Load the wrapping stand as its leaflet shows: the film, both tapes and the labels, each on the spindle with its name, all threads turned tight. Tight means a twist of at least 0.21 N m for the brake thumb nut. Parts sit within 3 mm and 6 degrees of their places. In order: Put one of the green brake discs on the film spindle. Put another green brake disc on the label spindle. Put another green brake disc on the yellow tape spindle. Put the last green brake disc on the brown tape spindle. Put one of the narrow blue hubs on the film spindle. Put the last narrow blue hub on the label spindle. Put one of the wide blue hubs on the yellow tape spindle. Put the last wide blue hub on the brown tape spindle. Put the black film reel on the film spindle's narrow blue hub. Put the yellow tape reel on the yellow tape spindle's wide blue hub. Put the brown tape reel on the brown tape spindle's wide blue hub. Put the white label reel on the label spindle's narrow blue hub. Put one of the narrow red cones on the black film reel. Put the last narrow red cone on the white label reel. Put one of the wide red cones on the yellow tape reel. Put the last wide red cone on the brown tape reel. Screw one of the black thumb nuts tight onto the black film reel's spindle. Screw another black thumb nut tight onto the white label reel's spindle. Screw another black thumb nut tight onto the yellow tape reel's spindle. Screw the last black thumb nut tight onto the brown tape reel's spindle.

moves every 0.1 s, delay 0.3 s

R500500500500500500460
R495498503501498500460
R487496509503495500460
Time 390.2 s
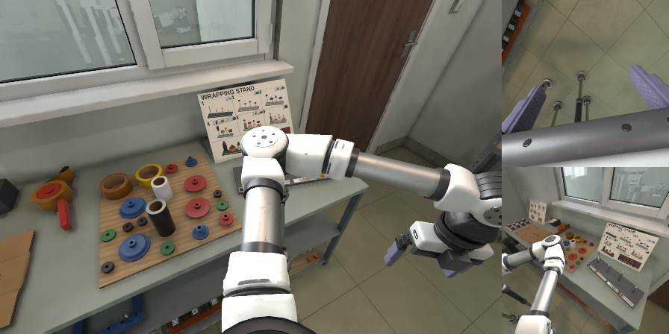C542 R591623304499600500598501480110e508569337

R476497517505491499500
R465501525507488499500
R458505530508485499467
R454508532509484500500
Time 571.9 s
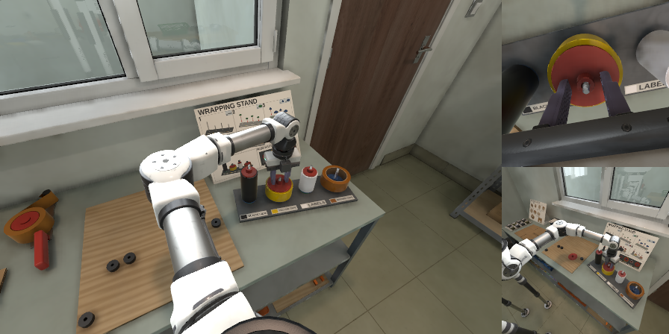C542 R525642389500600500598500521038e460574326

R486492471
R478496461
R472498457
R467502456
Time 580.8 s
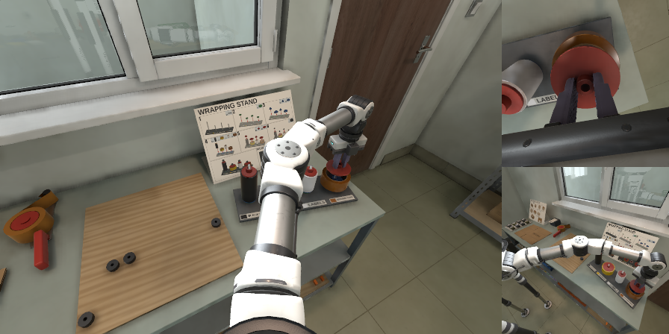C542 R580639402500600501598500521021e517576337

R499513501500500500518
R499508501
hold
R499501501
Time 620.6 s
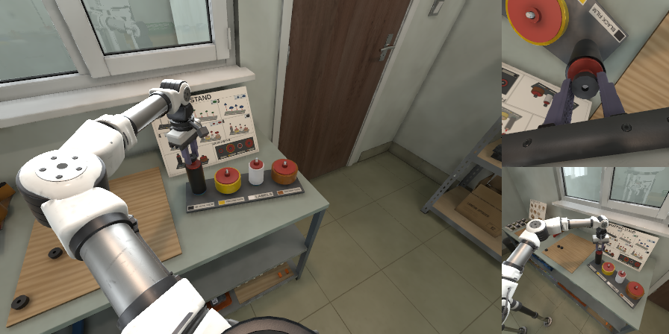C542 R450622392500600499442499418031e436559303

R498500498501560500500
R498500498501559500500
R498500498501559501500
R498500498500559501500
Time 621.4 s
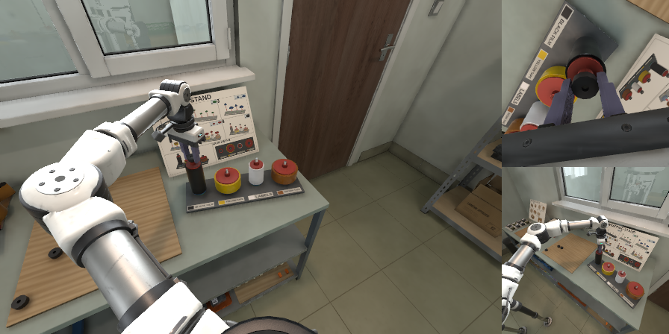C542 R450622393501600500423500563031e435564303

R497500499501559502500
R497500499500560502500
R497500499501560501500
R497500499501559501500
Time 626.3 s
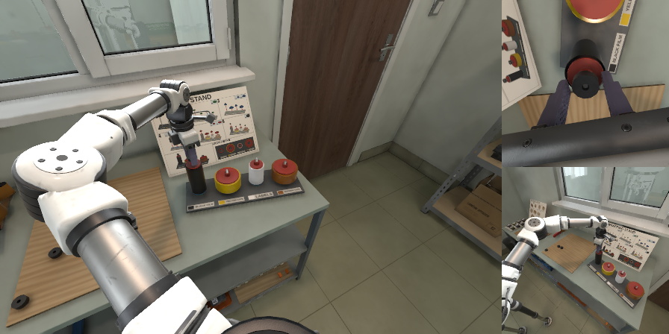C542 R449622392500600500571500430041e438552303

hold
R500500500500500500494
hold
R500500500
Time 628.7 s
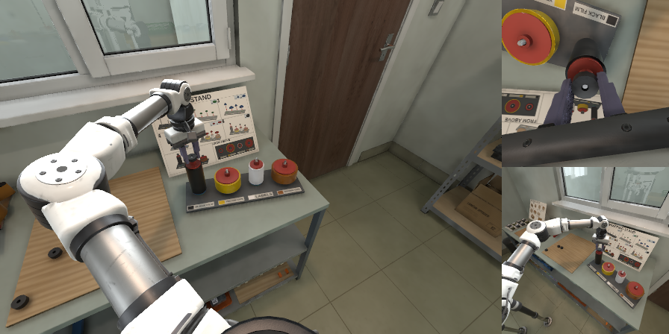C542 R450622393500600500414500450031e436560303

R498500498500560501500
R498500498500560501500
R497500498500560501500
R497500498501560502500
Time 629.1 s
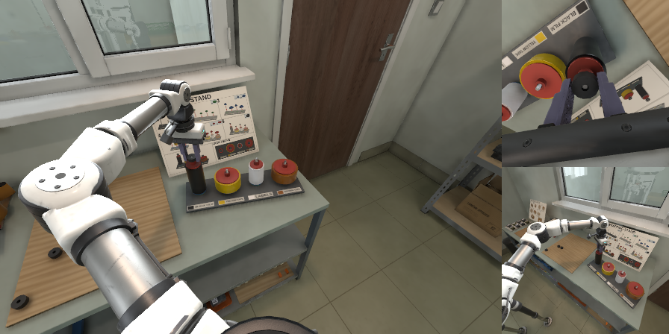C542 R450622393500600500405500530031e435563303

R497500498501560502500
R497501498501560502500
R497501499501560501500
R497501499501560501500
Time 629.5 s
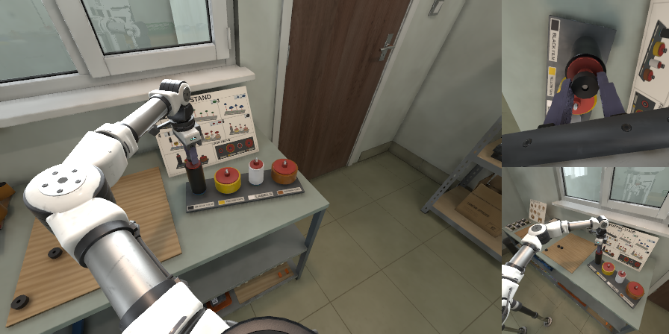C542 R450622392501600500458500591031e434565303

R496501499501560501500
R497501499501560502500
R499501498500561502500
R500500497500548501504
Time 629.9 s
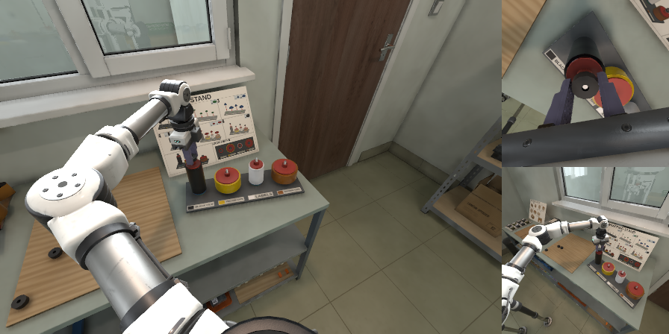C542 R450622393501600500537500593031e434567303

R499500497500526500500
R498500497500509500500
hold
hold
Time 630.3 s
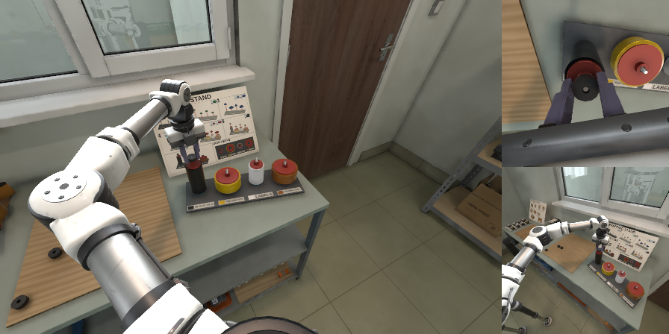C542 R450622393500600500589500546031e434567303

hold
hold
R498500498499501500518
hold
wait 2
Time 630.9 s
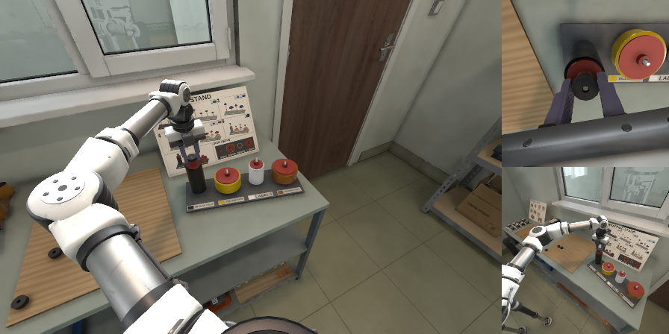C542 R450622393500600500590499543030e434568303

hold
hold
hold
hold
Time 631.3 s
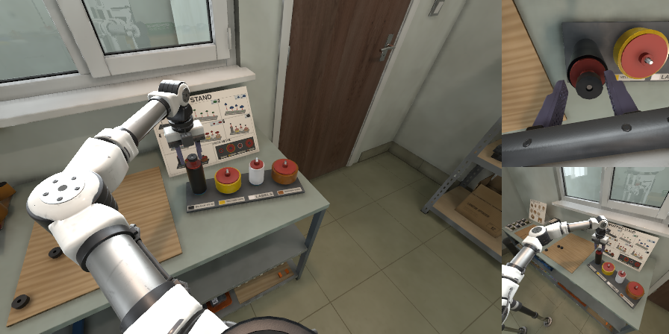C542 R449622392500600500591500542048e434568303

hold
R500489500
R499479499500499500504
R492476494500496500500
R482482488500491500500
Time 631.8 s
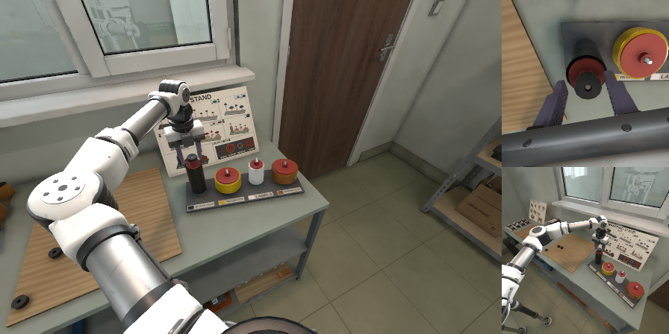C542 R450621392500600500591500542048e434567303

R470488481500486500500
R463493476500484500500
R459500473500482500500
R458506473500481500500
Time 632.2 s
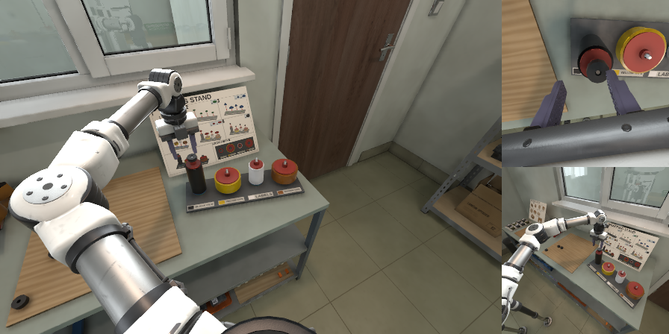C542 R443614388500600500585500552052e431563299

R458512473500481500500
R458515473499481500500
R459518473499481500500
R460520474500481500500
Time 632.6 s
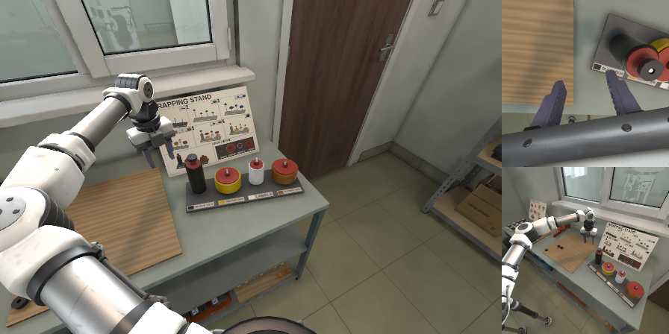C542 R427615377500600501569500572052e424563287

R461523475500481500500
R461523475500481500500
R462524476500481500500
R462525475500481500500
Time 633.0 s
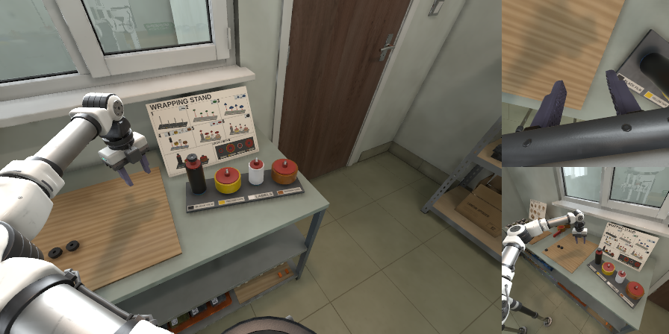C542 R411623366500600500548500588052e419567276

R462525475500481500500
R462526475500481500500
R462526476500481500500
R462525476500481500500
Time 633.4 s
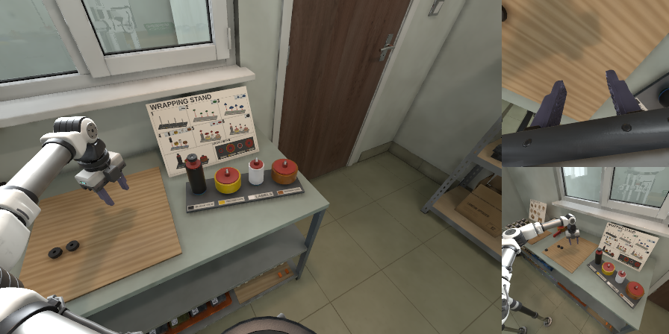C542 R396633356500600500523500597052e416572268

R462525475500481500500
R462524475500481500500
R461522476500481500500
R462519476500482500500
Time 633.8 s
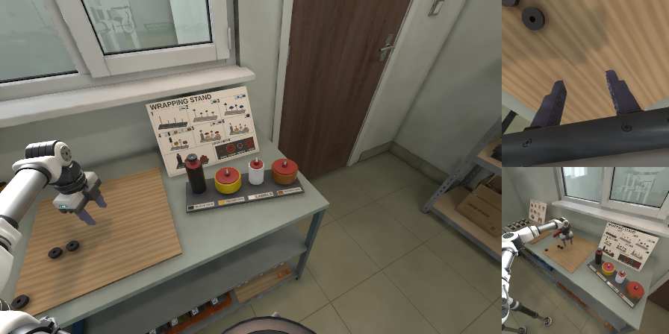C542 R381643346500600500497500600052e415577263

R468515479500485500500
R476510484500489501500
R487504492
hold
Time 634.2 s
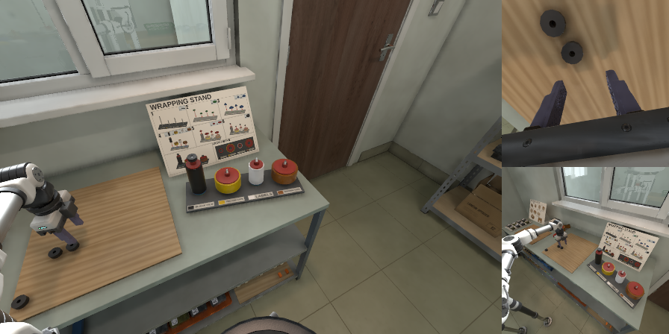C542 R366651337501600500473500596052e415581262

R500500500500500500500
hold
hold
R500508500
R500516499
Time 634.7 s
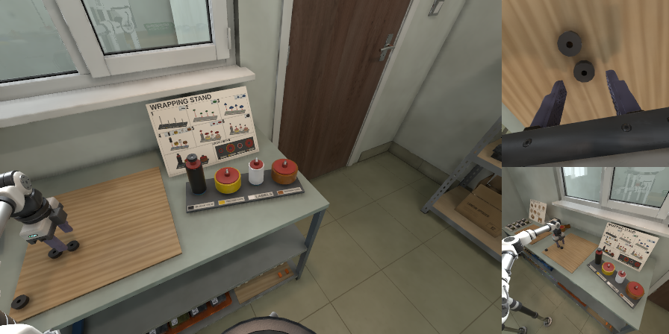C542 R363652335500600500468500595052e415582262

R500521499
R500519500
R500516500
R500514500
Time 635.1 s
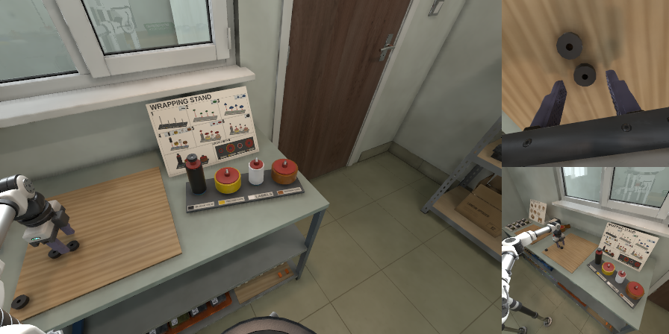C542 R363657334500600500468500595052e415585262

R500509500
hold
hold
R500500499500499500494
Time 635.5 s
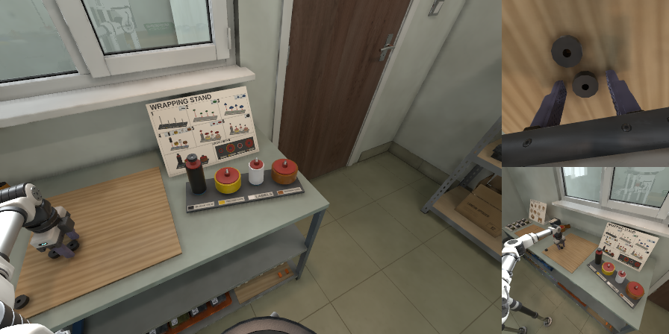C542 R363663335500600500468500595052e415588263

hold
R500500500
R500500500500500500494
hold
R500500500500500500494
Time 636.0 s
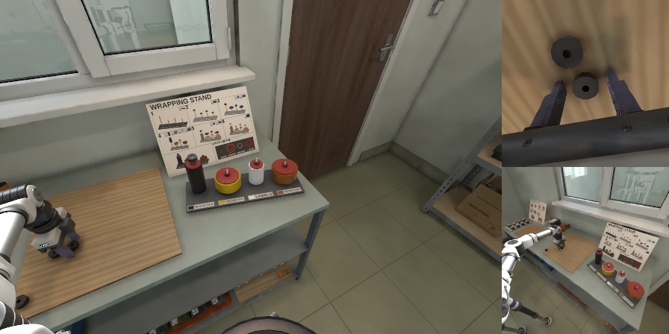C542 R363663334500600500468500595046e415588262

hold
R500500500500500500494
hold
R500500500500500500494
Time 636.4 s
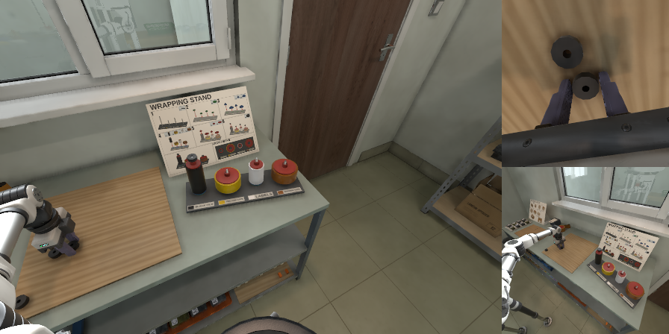C542 R363663334500600500468500595035e415588263

hold
R500500500500500500494
hold
hold
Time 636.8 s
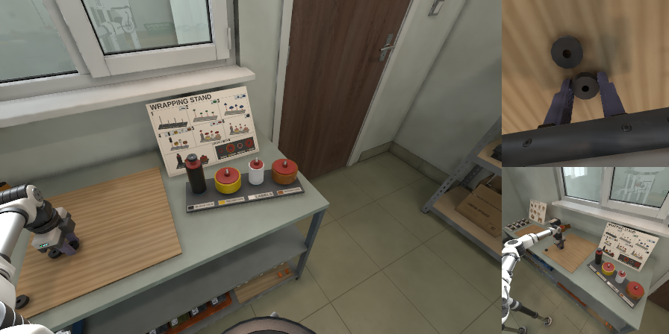C542 R363663334500600500468500595031e415588263

R500489501
R503480502500499500500
R513477507500495500500
R525482512500491499500
R537482518500487499500
R544479521500484499500
R548477523500483499500
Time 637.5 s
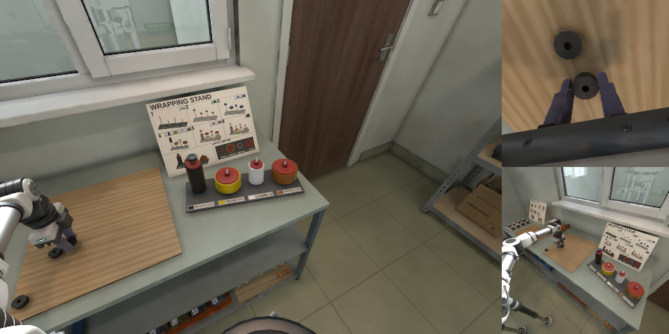C542 R366656336500600500463500593031e415583261

R549477524500482499500e500490505
R549478524499482499500
R549479524499482499500
R549479524500482499500
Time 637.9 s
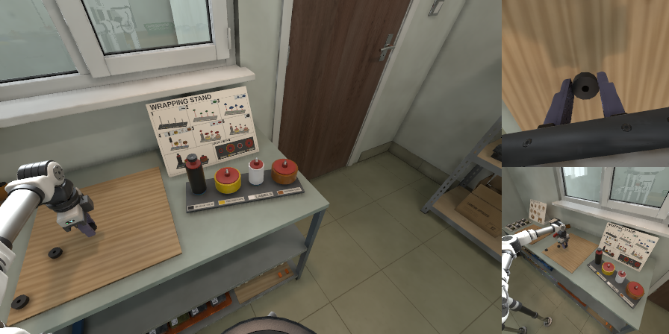C542 R383648345500600500444500583031e415578261

R550480524500482499500
R550480524500482500500
R550481524500482500500
R550481524500482499500
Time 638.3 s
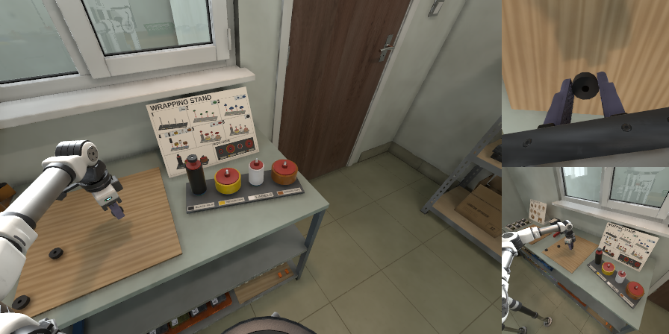C542 R403640354500600500425500566031e416574266

R550481524500482499500
R550482524500482499500
R550483524500482500500
R550485525500482500500
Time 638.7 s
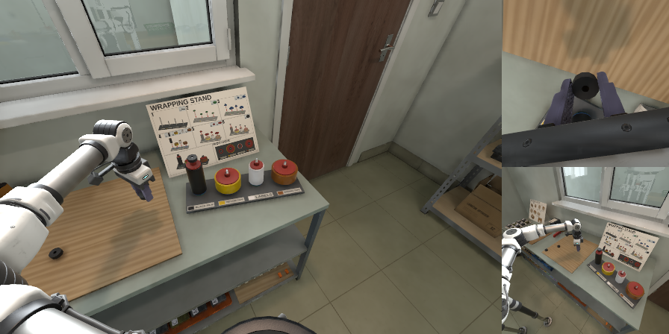C542 R423632364500600500411500546031e419569275

R551486525500483499500
R551486525500483499500
R551487524500482499500
R552489525500482500500
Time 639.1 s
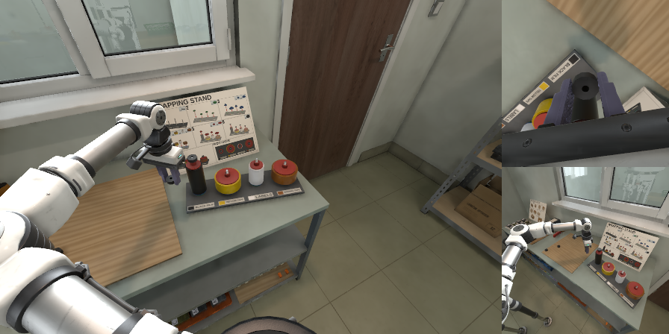C542 R443626374500600500402500522031e424565287

R552491525500482500500
R552493525500482499500
R552494525500482499500
R552497526500482500500
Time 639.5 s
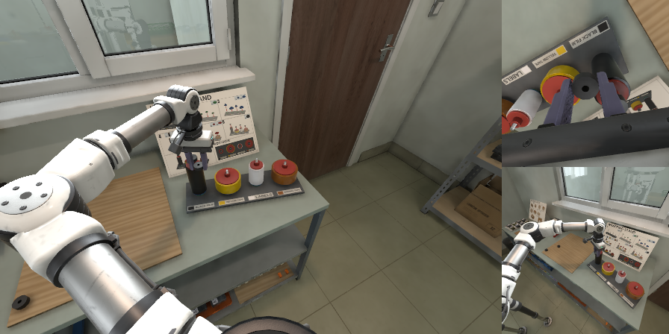C542 R463621384500600500400500498031e434561301

R553500526500482500500
R552504525500483500500
R549507523500483499500
R540509519500486500500
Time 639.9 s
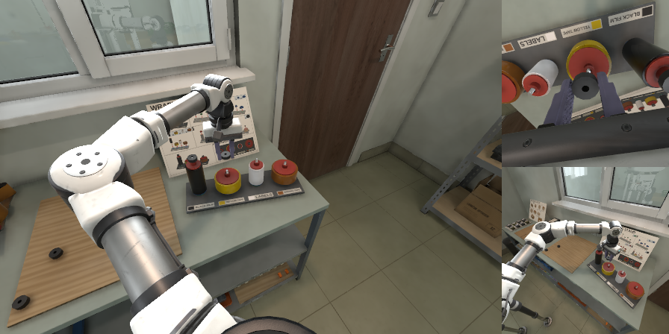C542 R484619395500600500404500473031e447560315

R530509515500489500500
R516505508
R506502503
R500500500501500500500
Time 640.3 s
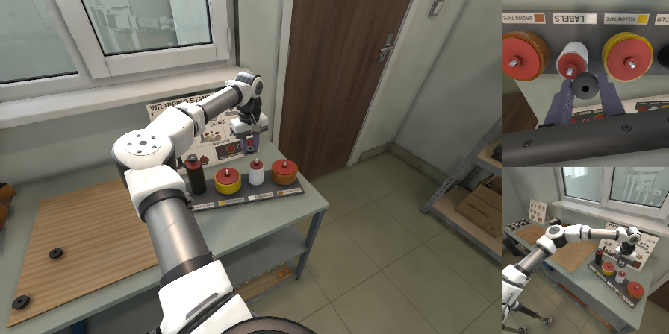C542 R502622403500600499412500453031e460562325

hold
hold
R499506501
R499513502
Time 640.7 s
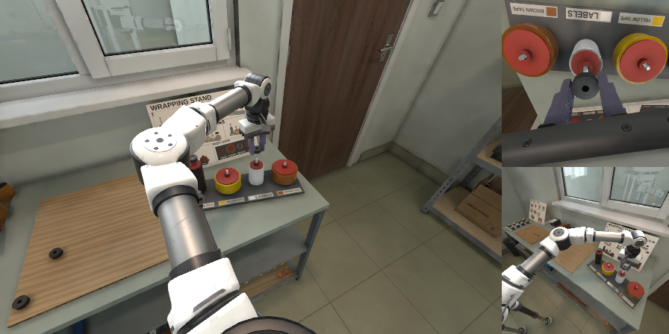C542 R505623405500600500413500450031e461562325

R499517501
R500516501
R500513500
R500511500
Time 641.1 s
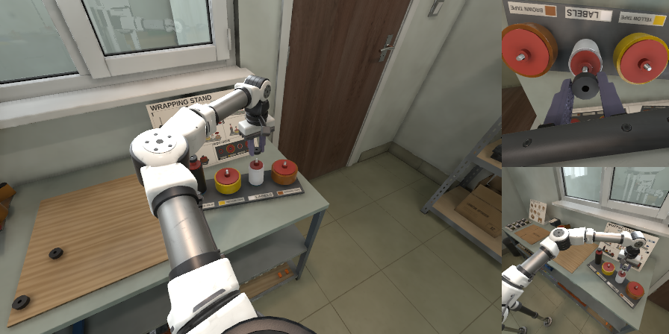C542 R504626405500600500413500450031e461565326

R500510500
R500509500500503500500
R499507501500521500500
R499503501500542500500
